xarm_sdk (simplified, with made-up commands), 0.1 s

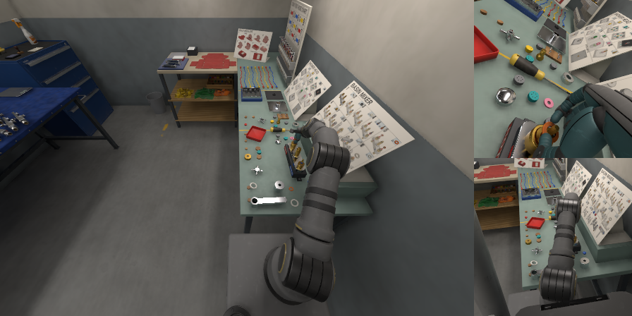R 666 -168 897, 3 16 -99, 95 -30 -2, 10, tips 15 22 91, 15 53 92, 6 38 54. Base. Head 0 50. Camera 17 158 1517, 64 0 -77, 0 -100 0
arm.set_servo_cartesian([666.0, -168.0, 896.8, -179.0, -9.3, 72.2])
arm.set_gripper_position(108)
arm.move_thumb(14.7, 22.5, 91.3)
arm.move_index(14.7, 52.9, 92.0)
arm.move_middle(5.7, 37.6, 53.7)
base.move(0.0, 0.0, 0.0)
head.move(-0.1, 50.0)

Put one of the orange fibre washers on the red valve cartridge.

arm.set_servo_cartesian([666.1, -167.8, 890.6, -179.0, -9.3, 72.2])
arm.set_gripper_position(0)
arm.move_thumb(14.5, 25.8, 89.5)
arm.move_index(15.8, 48.7, 90.4)
arm.move_middle(5.7, 37.7, 53.6)
base.move(0.1, 0.0, 0.0)
